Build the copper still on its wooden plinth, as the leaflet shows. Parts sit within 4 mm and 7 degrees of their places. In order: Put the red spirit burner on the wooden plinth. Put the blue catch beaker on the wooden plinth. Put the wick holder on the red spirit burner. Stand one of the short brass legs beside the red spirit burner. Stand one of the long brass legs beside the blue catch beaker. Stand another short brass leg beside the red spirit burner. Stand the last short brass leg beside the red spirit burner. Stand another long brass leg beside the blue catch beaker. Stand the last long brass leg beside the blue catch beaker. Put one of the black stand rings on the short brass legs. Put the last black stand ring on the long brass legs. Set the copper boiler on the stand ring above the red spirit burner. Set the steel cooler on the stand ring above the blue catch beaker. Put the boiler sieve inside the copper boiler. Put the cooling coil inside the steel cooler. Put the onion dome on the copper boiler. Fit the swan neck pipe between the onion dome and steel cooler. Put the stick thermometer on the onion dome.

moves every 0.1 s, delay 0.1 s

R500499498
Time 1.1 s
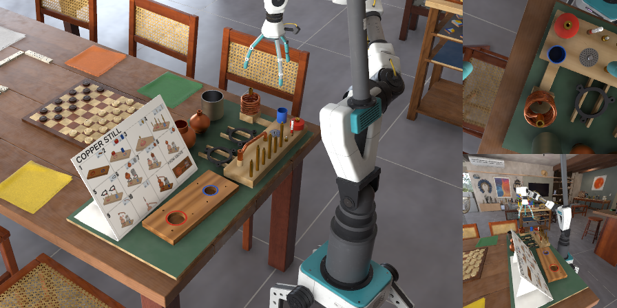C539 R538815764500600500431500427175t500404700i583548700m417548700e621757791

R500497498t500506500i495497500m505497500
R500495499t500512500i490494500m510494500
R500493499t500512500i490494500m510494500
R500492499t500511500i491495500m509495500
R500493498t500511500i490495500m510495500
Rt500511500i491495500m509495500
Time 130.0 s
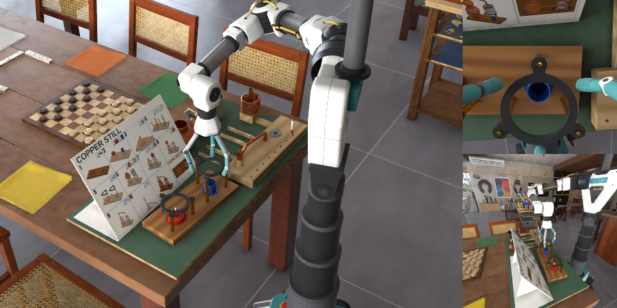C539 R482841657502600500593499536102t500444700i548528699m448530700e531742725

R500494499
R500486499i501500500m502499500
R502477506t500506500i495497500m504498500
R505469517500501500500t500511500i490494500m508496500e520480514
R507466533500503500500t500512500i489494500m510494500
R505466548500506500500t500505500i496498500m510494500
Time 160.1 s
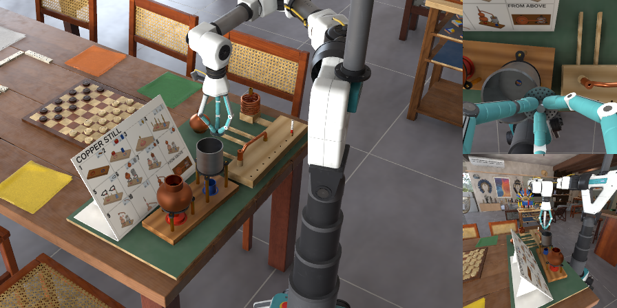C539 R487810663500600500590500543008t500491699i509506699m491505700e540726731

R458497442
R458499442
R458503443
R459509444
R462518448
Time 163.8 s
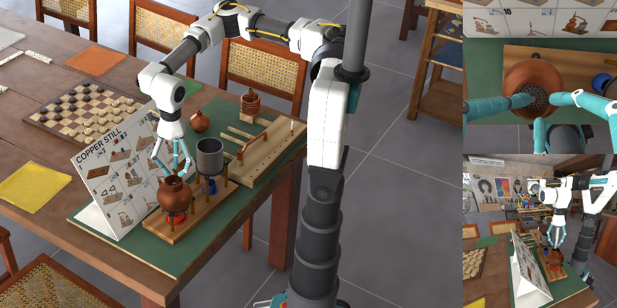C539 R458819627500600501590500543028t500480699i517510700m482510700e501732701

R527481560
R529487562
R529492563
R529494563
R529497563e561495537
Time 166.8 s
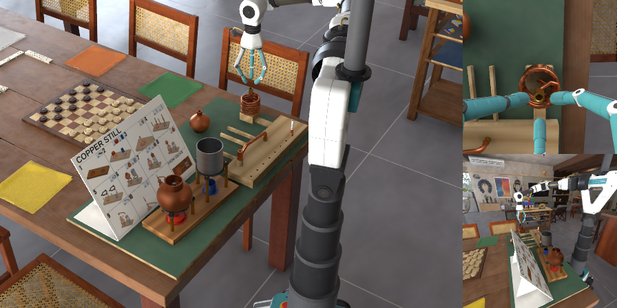C539 R520829768500600500590500543030t500479699i518511700m481511700e599728736

R501498498
hold
R501501498e495496501
R501506498500499500500
R501514498
R501523497500498500500
R501526497
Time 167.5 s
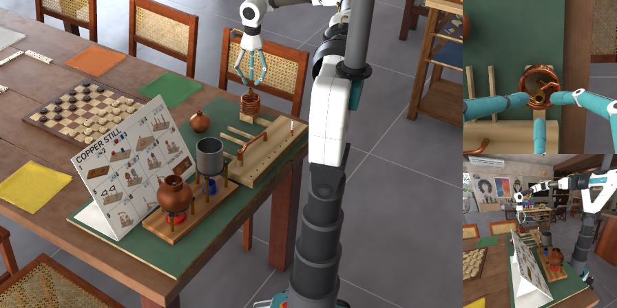C539 R520831768500600500590500543030t500479699i518511700m481511700e598727736

R501523498
R501516498t500506500i495497500m505497500
R501509498t500511500i491495500m510494500
Rt500504499i495497498m506497498
Rt500501500i499499500m501499500
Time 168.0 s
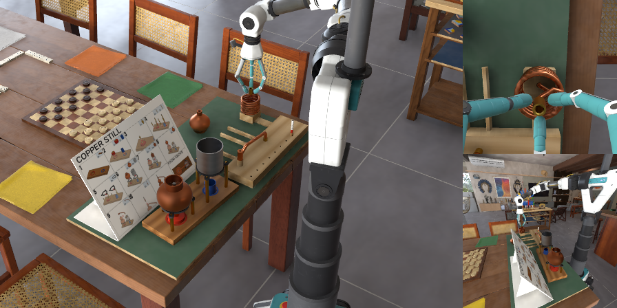C539 R520840768500600500590500544019t500485700i514508700m486508700e595728736

Rt500501500i499499500m501499500
Rt500507499i493496498m508495498
Rt500511496i487492495m514492495
Rt500513495i484491493m516491493
R500497499t500512496i485491494
R500491499t500511496
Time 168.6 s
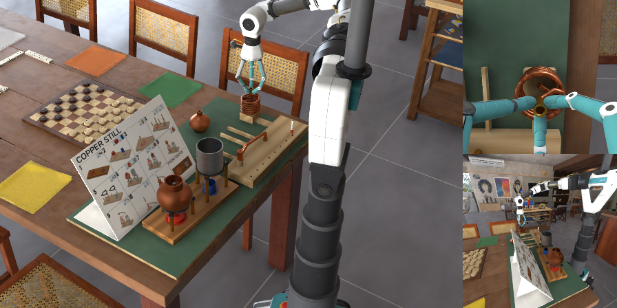C539 R520841768500600500590500544010t500489699i510506699m491506699e595729737

R500484499
R501477498
R501471497
R500460493
R497450488
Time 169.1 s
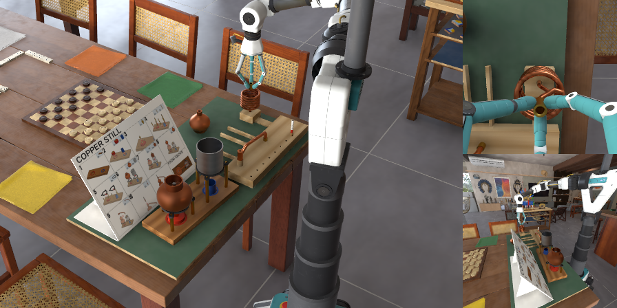C539 R520835768500600500590500544010t500489699i510506699m491506699e597727736

R494443478
R492440470500500499500
R489440462
R488442458
R487444455
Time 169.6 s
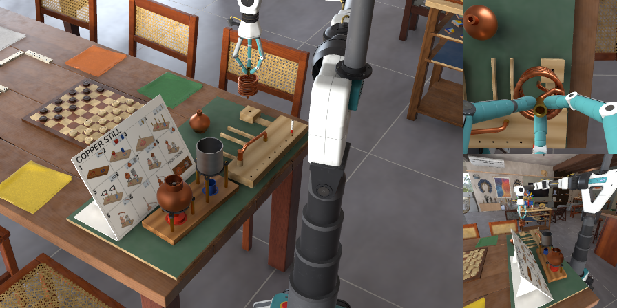C539 R517811758500600500590500544010t500489699i510506699m491506699e602725735

R486446452500501500500
R485449450m514490494
R484451448
R484453446
R483455445499501499500
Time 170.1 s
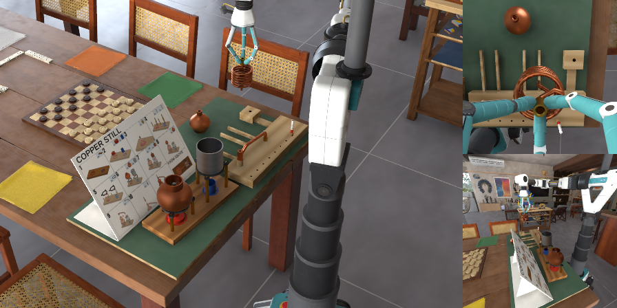C539 R510790739500600501590500543010t500488699i510506699m490506699e600723736

R483457444
R483459443500502500500
R483460441
R483462440500501500500
R482465439
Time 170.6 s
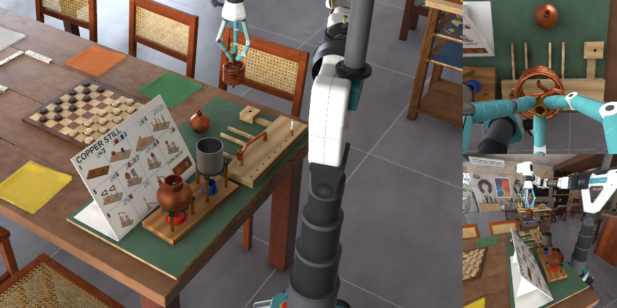C539 R503775718500600501591500542010t500488699i510506699m490506699e587723738

R481468438499501500500
R481470437e453481496
R481473435500501500500e450479494
R481477434500501500500e447478490
R481483433i486490494e445483487
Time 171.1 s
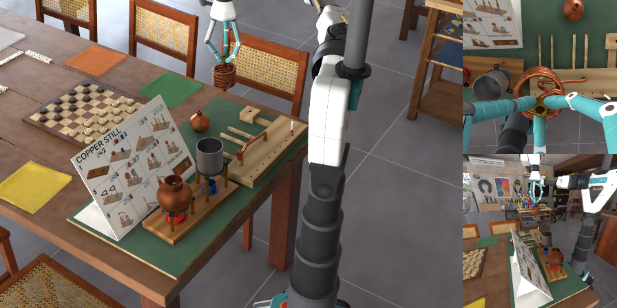C539 R494761691500600500591500541010t500488699i510506699m490506699e565718737

R480491432500501500500
R480501433
R482516438500501500500
R485532447499501500500
R490548462
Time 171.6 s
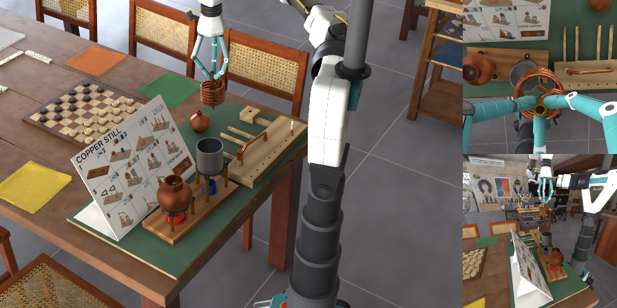C539 R485762664500600501592499540010t500488699i510506699m490505699e540712730

R494559475
R498565487
R500563494e505526504
R501552497
R502537498
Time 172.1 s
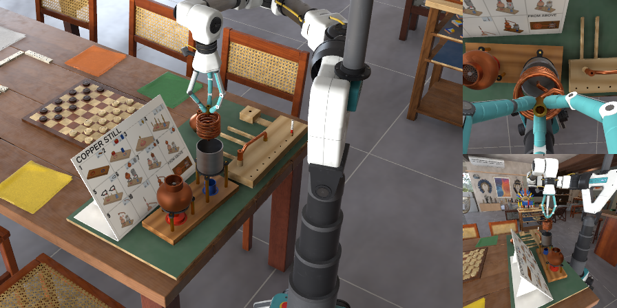C539 R483784656501600500592499539010t500488699i510506699m490505699e532722727

R501520498
hold
hold
R501499499
hold
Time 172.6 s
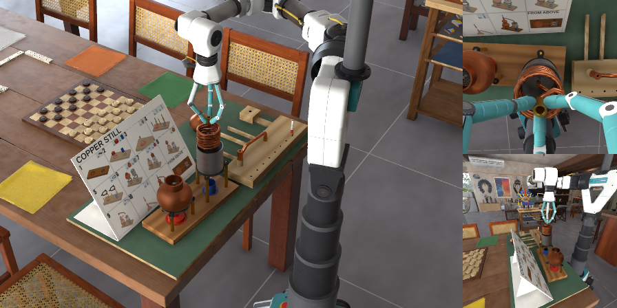C539 R483794656500600500592500539010t500488699i510506699m490505699e533726728

hold
hold
R502500498
R502501498
R502503498
